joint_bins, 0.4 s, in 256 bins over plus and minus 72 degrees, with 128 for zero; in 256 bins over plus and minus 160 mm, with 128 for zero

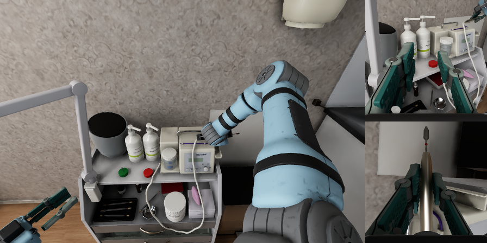R joints -53 118 103 39 -62 -153, 348 -619 934, 20 -75 -63, -57 43 -70, 16. L joints 35 -3 54 86 -75 -90, 519 -38 953, 22 -98 -2, -98 -22 1, 33. Torso joints 347. Camera 79 -64 1442, 55 -59 -59, -73 -68 0

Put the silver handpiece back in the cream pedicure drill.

119 132 125 126 132 137 0 128 128 128 128 128 128 71 128
